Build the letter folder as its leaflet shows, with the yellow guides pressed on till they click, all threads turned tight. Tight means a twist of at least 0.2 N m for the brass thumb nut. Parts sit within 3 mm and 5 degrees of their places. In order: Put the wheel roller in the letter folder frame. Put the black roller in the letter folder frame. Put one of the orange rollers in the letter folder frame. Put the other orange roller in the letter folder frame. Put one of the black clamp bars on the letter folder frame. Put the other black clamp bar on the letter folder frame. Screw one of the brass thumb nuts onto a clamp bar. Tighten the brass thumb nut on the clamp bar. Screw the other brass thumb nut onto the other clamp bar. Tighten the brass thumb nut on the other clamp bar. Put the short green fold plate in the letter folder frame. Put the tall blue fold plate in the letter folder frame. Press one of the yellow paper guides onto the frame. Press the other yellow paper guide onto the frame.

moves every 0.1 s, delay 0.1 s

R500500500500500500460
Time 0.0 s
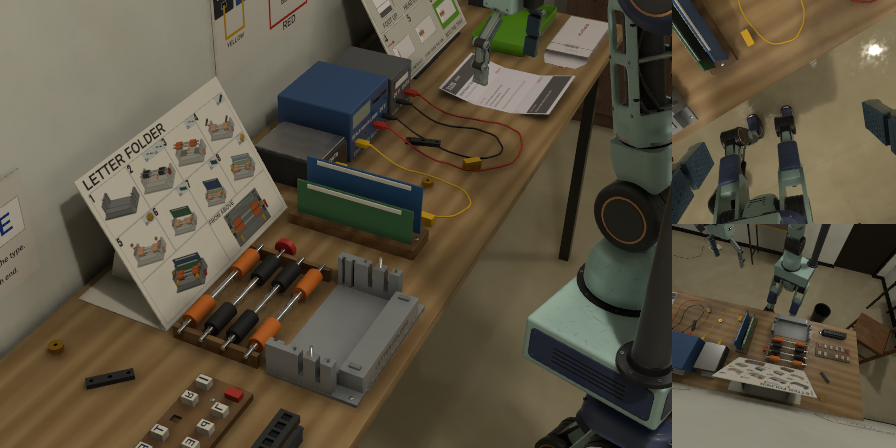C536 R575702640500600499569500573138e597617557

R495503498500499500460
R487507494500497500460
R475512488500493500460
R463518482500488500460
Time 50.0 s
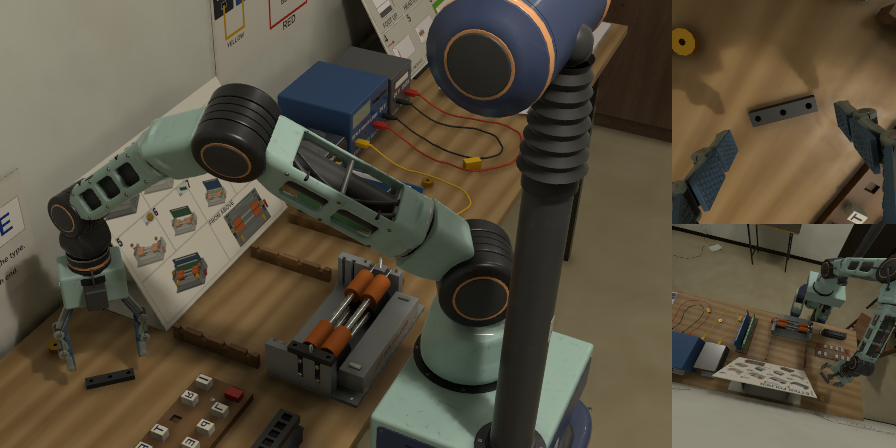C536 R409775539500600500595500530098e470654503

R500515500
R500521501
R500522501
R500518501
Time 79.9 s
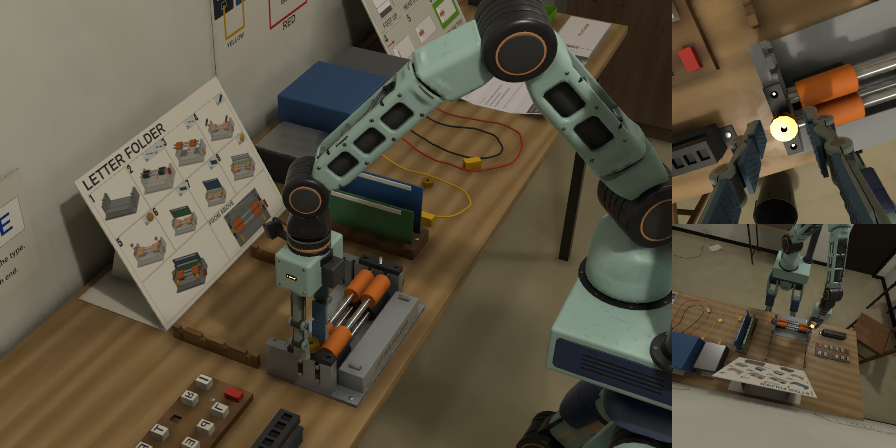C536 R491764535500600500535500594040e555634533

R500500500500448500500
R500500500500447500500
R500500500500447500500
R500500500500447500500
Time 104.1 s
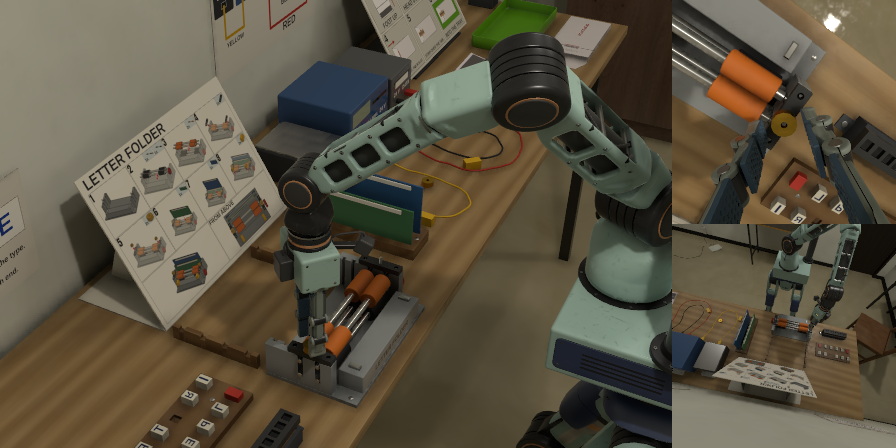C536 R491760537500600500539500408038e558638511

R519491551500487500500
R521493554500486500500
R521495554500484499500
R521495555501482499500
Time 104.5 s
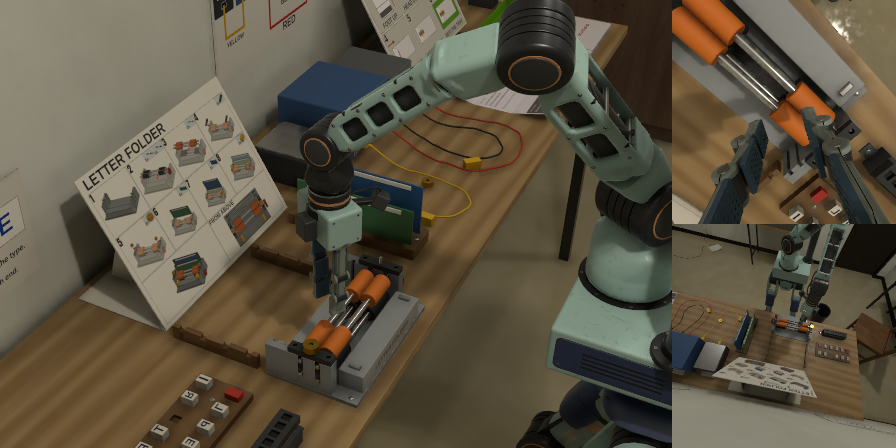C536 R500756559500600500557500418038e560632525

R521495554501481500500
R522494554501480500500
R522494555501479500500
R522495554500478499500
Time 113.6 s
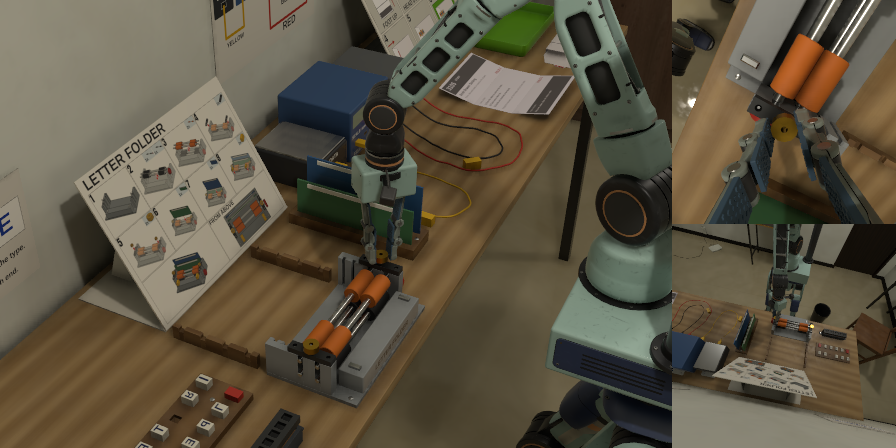C536 R520763591500600500402500481024e577628576

R501500501500556500500
R501500501501557500500
R501500501501556500500
R502500501500556500500
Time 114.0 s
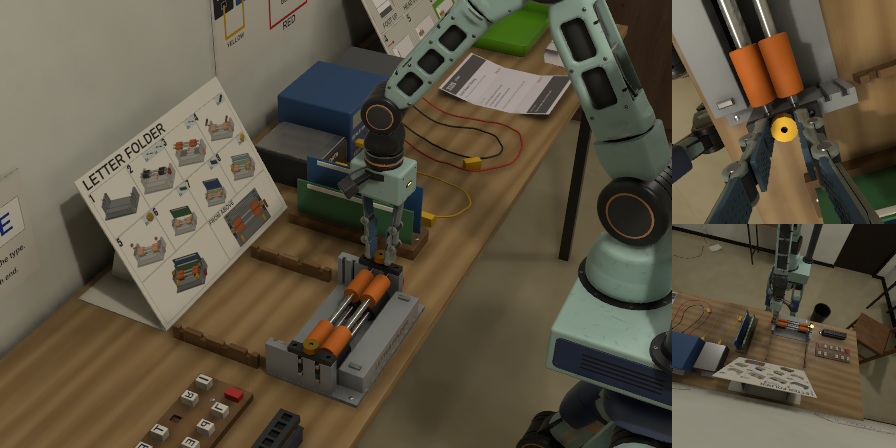C536 R520763591501600501428500569024e573627568

R502500501500556501500
R502500500501556500500
R502500500500556500500
R502500500500557500500
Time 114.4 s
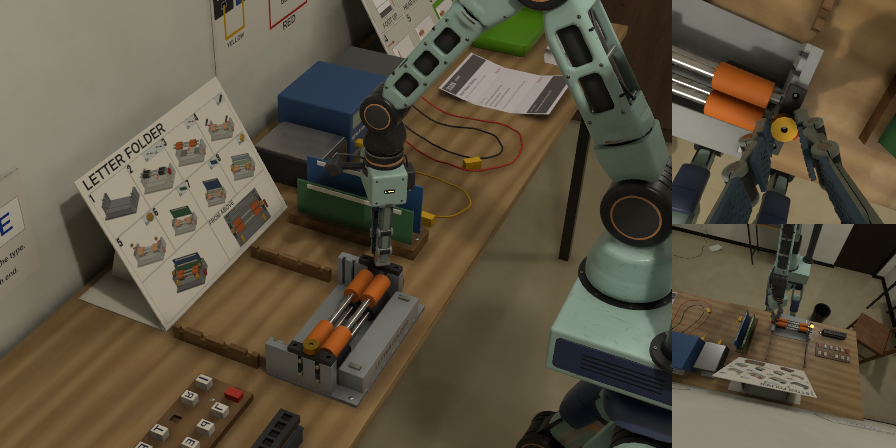C536 R520764591500600501505499600024e570626563

R502500500500556500500
R502500500500556500500
R502500499500556500500
R502500499500556500500
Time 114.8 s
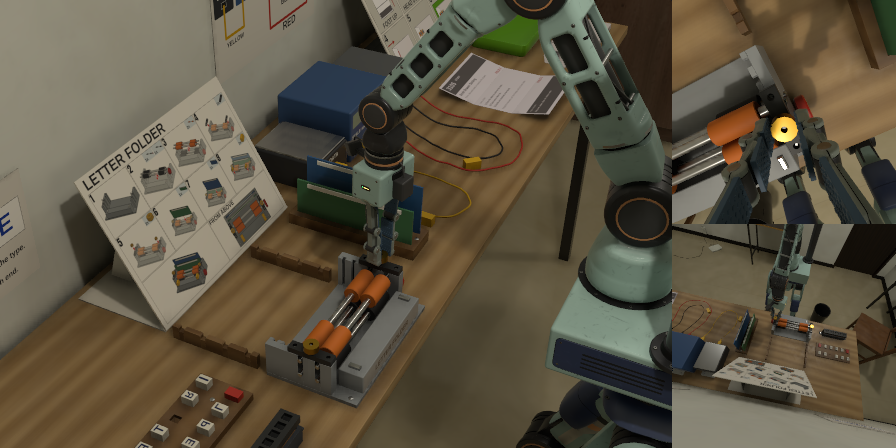C536 R520764591500600501578499562024e567627557

R502500499500556500500
R502500499500556501500e491503483
R502500499500555501500
R501500499500556501500
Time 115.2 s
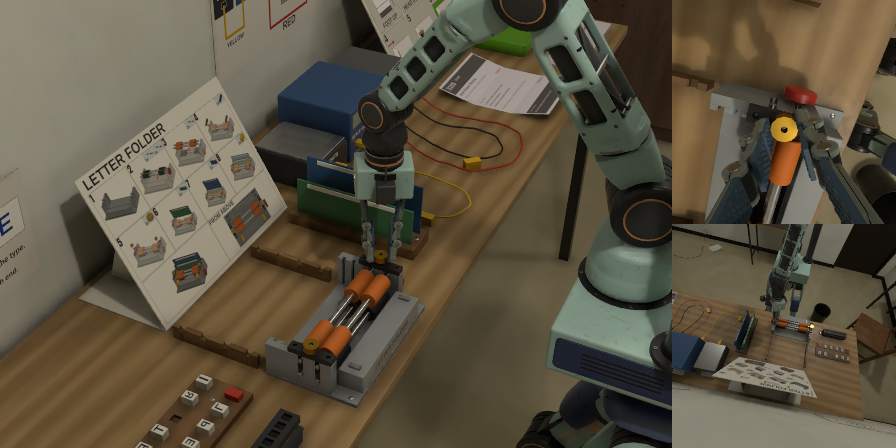C536 R520764591500600501598500482024e563628550

R501500499500556500500
R501500499500556501500
R501500499500556501500
R501500499500555500500
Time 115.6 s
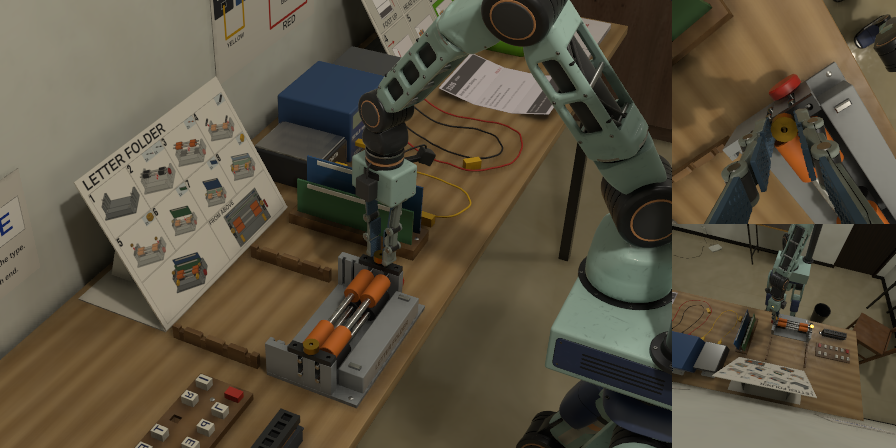C536 R520764591500600501551500414024e559630544

R500500499500555500500
R500500499500555500500
R500500499501556500500
R500500500501556500500
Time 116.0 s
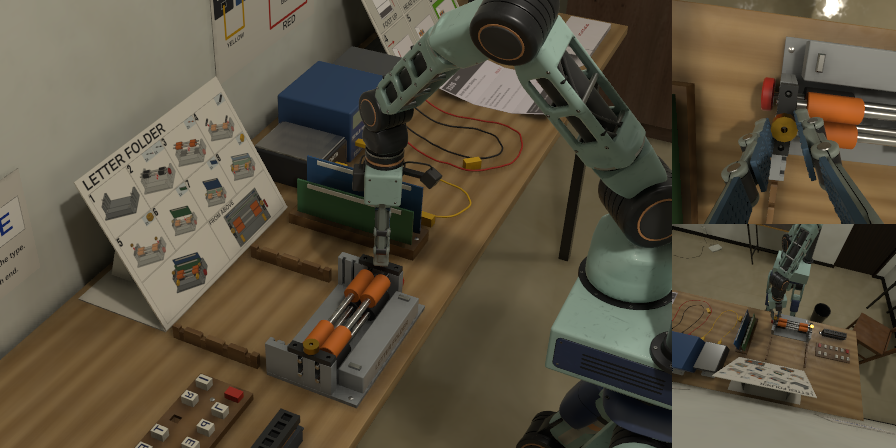C536 R520763591501600501469501405024e555634536

R501500500500551501500
R501500500500532500500
hold
hold
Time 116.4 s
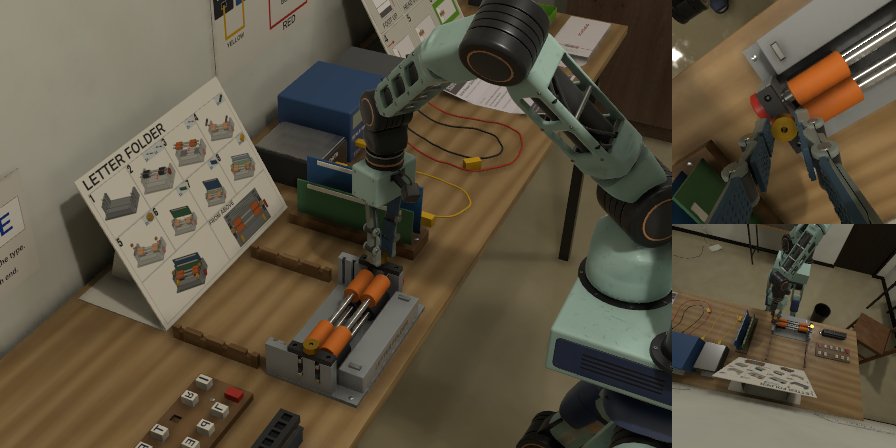C536 R520763591500600501428501431024e552637531

R501500500500500500500
hold
R501500500500500500516
hold
hold
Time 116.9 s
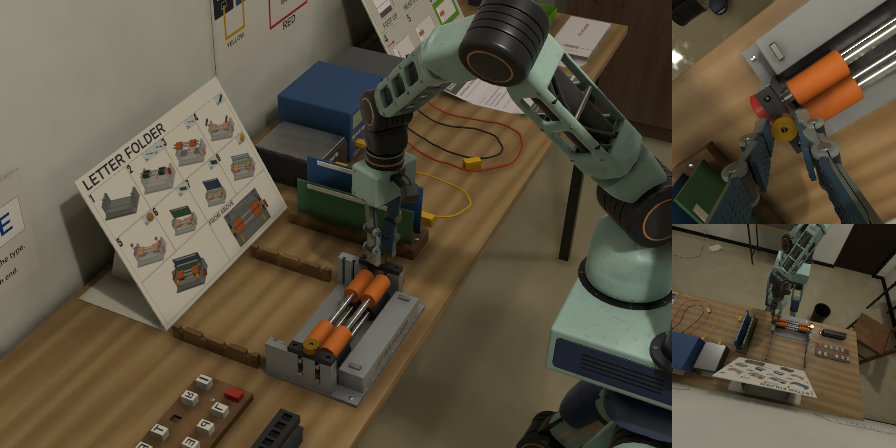C536 R521764591500600501427501432030e552636531

hold
R499500500500496500500
R499500500500477499500
R500500500500458499500
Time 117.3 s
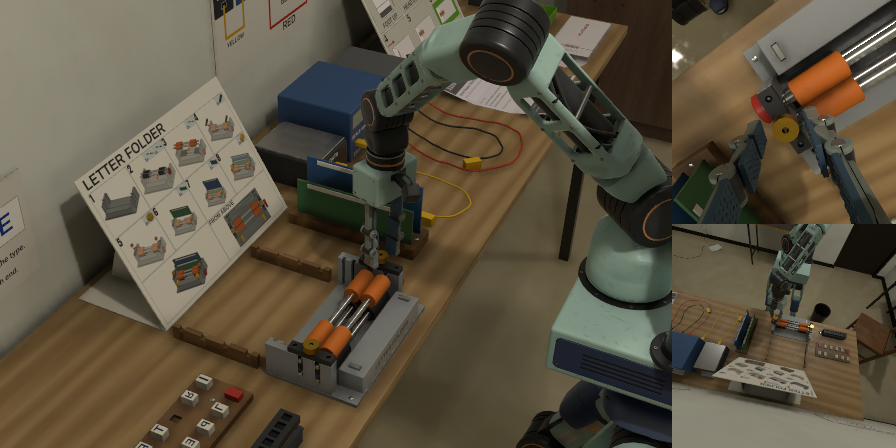C536 R521764591500600501429501430041e552636531

R500500501500449500500
R500500500500447500500
R500500500500448500500
R500500500500448500500
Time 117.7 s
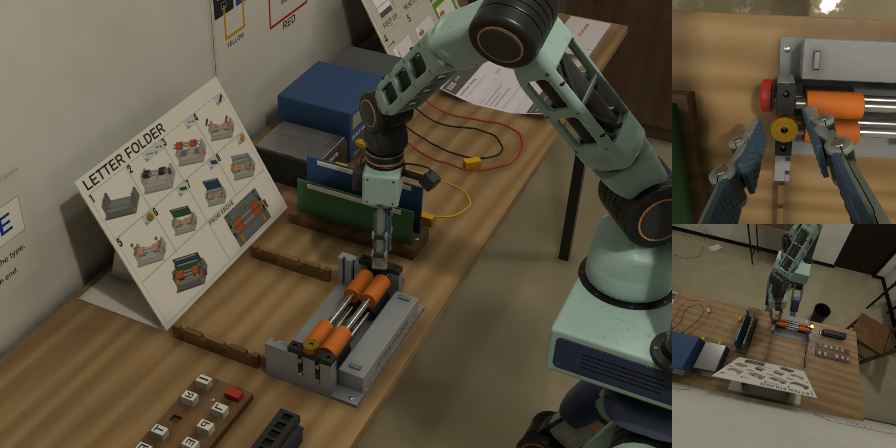C536 R520764591501600501502501400041e557632540

R500500500500448499500
R500499500500447499500
R500499500500447500500
R501500500500448500500
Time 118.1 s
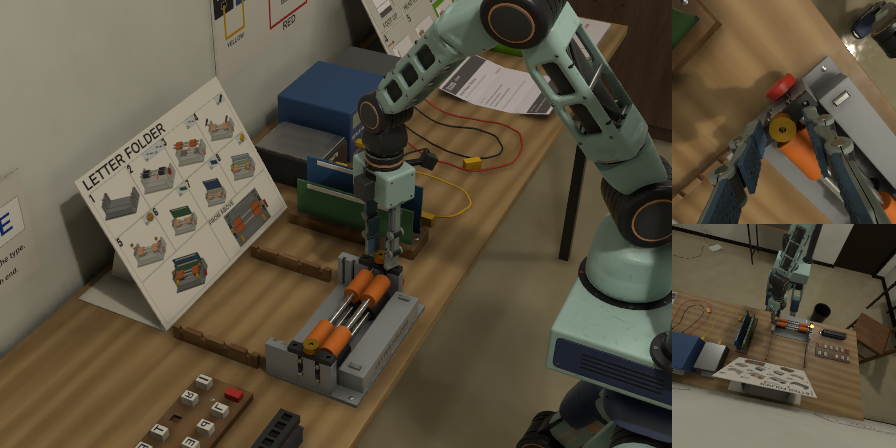C536 R520764591501600501573500432041e561629547

R500500500500448499500
R499500500500447499500
R500500500499447499500
R501500500499448499500
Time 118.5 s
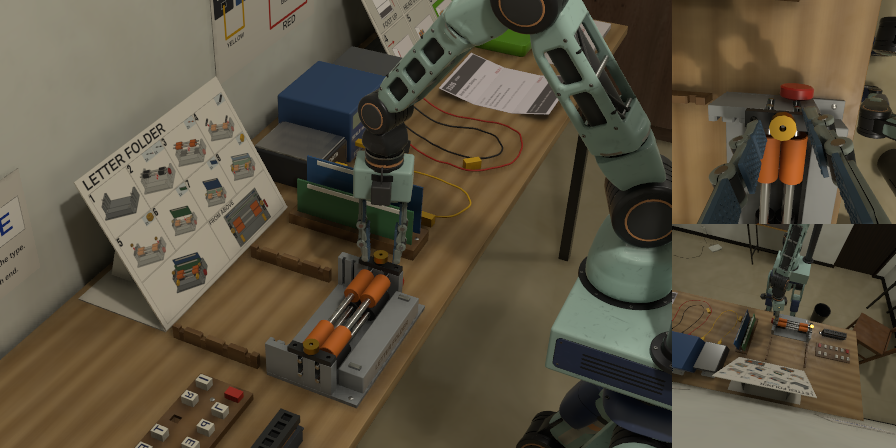C536 R520764591501600501600499506041e565628553

R500500501500448500500
R500500500500448500500
R500500500500448499500
R500500500500448499500
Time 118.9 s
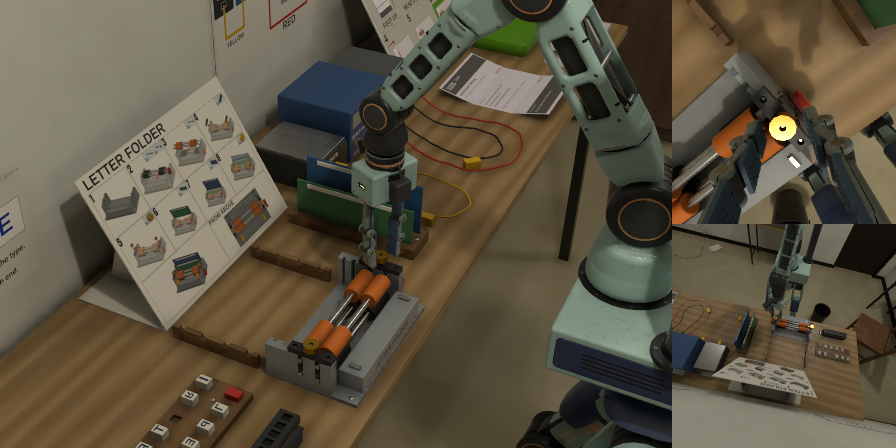C536 R521764591501600501566499575041e568627559

R500500500500448500500
R500499500500447500500
R500499500500447499500
R500500500500447499500
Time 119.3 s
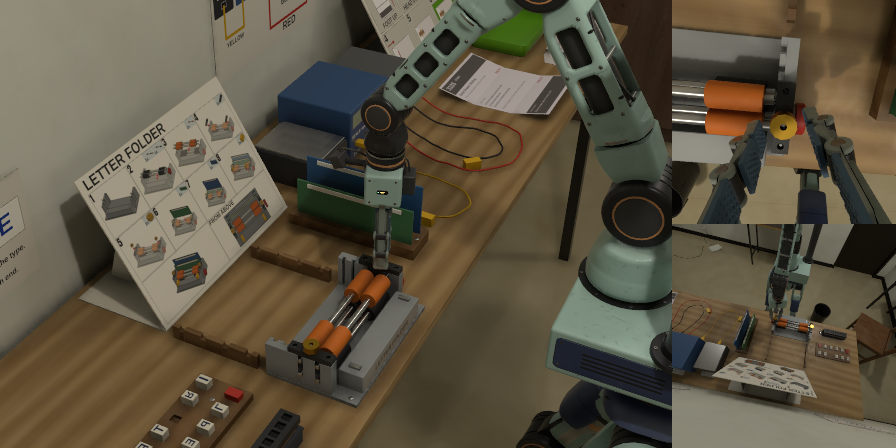C536 R521763591500600501492499600040e571626564

R500501500500448499500e504501510
R500500500500448499500
R499500500500448499500
R500500501499447499500
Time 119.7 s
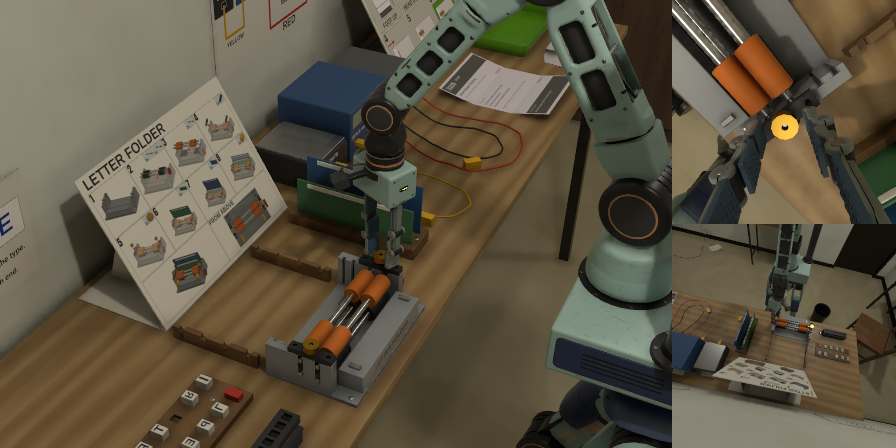C536 R520764591501600501423500564040e573627569

R500500500499447499500
R501500500500448500500
R500500500500448500500
R500500500500448500500
